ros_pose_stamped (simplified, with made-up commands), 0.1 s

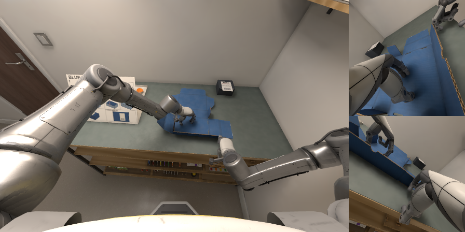R 455 -253 15, 25 -4 -97, 95 -17 25, 28, tips 15 20 122, 16 81 123, 7 47 81, -11 44 72. L 633 -81 19, 0 -1 -100, -37 93 -1, 51, tips 13 -17 134, 26 -83 136, 7 -85 135, -11 -43 71. Base. Head 0 50. Camera 127 0 701, 64 0 -77, 0 -100 0
right_pose: {position: {x: 0.4551, y: -0.2527, z: 0.0147}, orientation: {x: 0.762, y: 0.635, z: 0.081, w: 0.096}}
right_gripper: {position: 0.0278}
right_thumb: {thumb_x: 0.0147, thumb_y: 0.0202, thumb_z: 0.1220}
right_index: {index_x: 0.0165, index_y: 0.0813, index_z: 0.1233}
right_middle: {middle_x: 0.0067, middle_y: 0.0472, middle_z: 0.0805}
right_ring: {ring_x: -0.0108, ring_y: 0.0438, ring_z: 0.0717}
left_pose: {position: {x: 0.6334, y: -0.0811, z: 0.0185}, orientation: {x: 0.191, y: -0.982, z: 0.003, w: 0.000}}
left_gripper: {position: 0.0507}
left_thumb: {thumb_x: 0.0131, thumb_y: -0.0171, thumb_z: 0.1339}
left_index: {index_x: 0.0257, index_y: -0.0835, index_z: 0.1357}
left_middle: {middle_x: 0.0069, middle_y: -0.0845, middle_z: 0.1353}
left_ring: {ring_x: -0.0106, ring_y: -0.0434, ring_z: 0.0714}
base: {forward: 0.0000, left: 0.0000, turn_left: 0.000}
head: {pan: 0.000, tilt: 0.880}

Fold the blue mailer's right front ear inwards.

right_pose: {position: {x: 0.4717, y: -0.2584, z: 0.0191}, orientation: {x: 0.770, y: 0.625, z: 0.079, w: 0.096}}
right_gripper: {position: 0.0279}
right_thumb: {thumb_x: 0.0147, thumb_y: 0.0205, thumb_z: 0.1221}
right_index: {index_x: 0.0163, index_y: 0.0815, index_z: 0.1233}
right_middle: {middle_x: 0.0067, middle_y: 0.0472, middle_z: 0.0806}
right_ring: {ring_x: -0.0108, ring_y: 0.0438, ring_z: 0.0718}
left_pose: {position: {x: 0.6325, y: -0.0800, z: 0.0041}, orientation: {x: 0.190, y: -0.982, z: -0.005, w: 0.001}}
left_gripper: {position: 0.0549}
left_thumb: {thumb_x: 0.0130, thumb_y: -0.0181, thumb_z: 0.1347}
left_index: {index_x: 0.0256, index_y: -0.0914, index_z: 0.1356}
left_middle: {middle_x: 0.0072, middle_y: -0.0890, middle_z: 0.1367}
left_ring: {ring_x: -0.0107, ring_y: -0.0434, ring_z: 0.0707}
